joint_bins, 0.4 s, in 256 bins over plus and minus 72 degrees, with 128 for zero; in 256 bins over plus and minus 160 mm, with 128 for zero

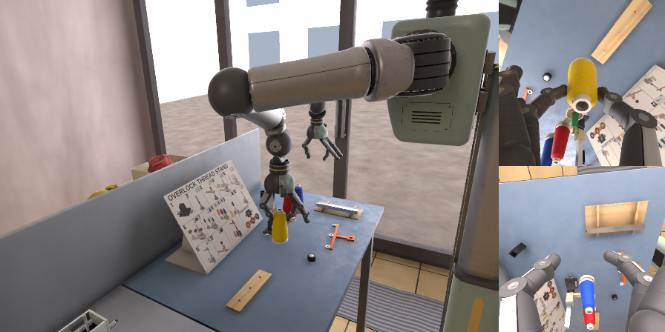R joints 99 60 -122 98 -65 1 -53, 496 -398 247, 0 0 -100, -100 0 0, 56, tips 0 -38 145, 23 102 129, 0 36 146, -23 103 129. L joints 85 34 -110 116 -71 -14 21, 412 143 221, 1 0 -100, 86 50 1, 33, tips 0 27 145, 23 -80 144, 0 -24 146, -23 -85 143. Torso joints 928. Base. Camera 5 944 701, 51 -80 -33, -85 -52 -5

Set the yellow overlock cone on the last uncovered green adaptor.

128 128 128 128 128 128 128 115 128 128 128 128 128 128 128 128 128 128 128 128 130 103 132 106 126 139 132 37 128 128 128 128 128 128 128 128 128 128 128 128 129 128 128 128
